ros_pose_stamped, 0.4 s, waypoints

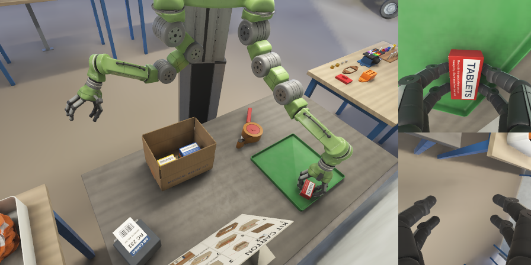R 307 -598 200, 33 -47 -82, 47 -67 58, 86, tips 19 -51 147, 18 51 147, -18 51 146, -18 -51 147. L 671 390 24, 13 -11 -99, 66 76 0, 40, tips 18 29 146, 18 -28 146, -18 -28 146, -18 28 146. Base. Camera 1086 -235 910, -66 15 -73, 14 99 7
right_pose: {position: {x: 0.3075, y: -0.5981, z: 0.2001}, orientation: {x: 0.909, y: 0.288, z: 0.089, w: 0.289}}
right_gripper: {position: 0.0856}
right_thumb: {thumb_x: 0.0187, thumb_y: -0.0506, thumb_z: 0.1467}
right_index: {index_x: 0.0184, index_y: 0.0510, index_z: 0.1468}
right_middle: {middle_x: -0.0184, middle_y: 0.0506, middle_z: 0.1464}
right_ring: {ring_x: -0.0184, ring_y: -0.0508, ring_z: 0.1465}
left_pose: {position: {x: 0.6706, y: 0.3899, z: 0.0236}, orientation: {x: 0.349, y: 0.933, z: -0.031, w: 0.081}}
left_gripper: {position: 0.0403}
left_thumb: {thumb_x: 0.0184, thumb_y: 0.0288, thumb_z: 0.1464}
left_index: {index_x: 0.0184, index_y: -0.0275, index_z: 0.1462}
left_middle: {middle_x: -0.0184, middle_y: -0.0282, middle_z: 0.1461}
left_ring: {ring_x: -0.0184, ring_y: 0.0279, ring_z: 0.1463}
base: {forward: 0.0000, left: 0.0000, turn_left: 0.000}

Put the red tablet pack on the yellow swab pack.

right_pose: {position: {x: 0.3076, y: -0.5980, z: 0.2002}, orientation: {x: 0.909, y: 0.288, z: 0.089, w: 0.289}}
right_gripper: {position: 0.0850}
right_thumb: {thumb_x: 0.0187, thumb_y: -0.0508, thumb_z: 0.1467}
right_index: {index_x: 0.0184, index_y: 0.0507, index_z: 0.1468}
right_middle: {middle_x: -0.0184, middle_y: 0.0508, middle_z: 0.1464}
right_ring: {ring_x: -0.0184, ring_y: -0.0510, ring_z: 0.1462}
left_pose: {position: {x: 0.6704, y: 0.3897, z: 0.0594}, orientation: {x: 0.349, y: 0.933, z: -0.031, w: 0.081}}
left_gripper: {position: 0.0253}
left_thumb: {thumb_x: 0.0184, thumb_y: 0.0212, thumb_z: 0.1448}
left_index: {index_x: 0.0184, index_y: -0.0162, index_z: 0.1437}
left_middle: {middle_x: -0.0184, middle_y: -0.0167, middle_z: 0.1436}
left_ring: {ring_x: -0.0184, ring_y: 0.0152, ring_z: 0.1430}
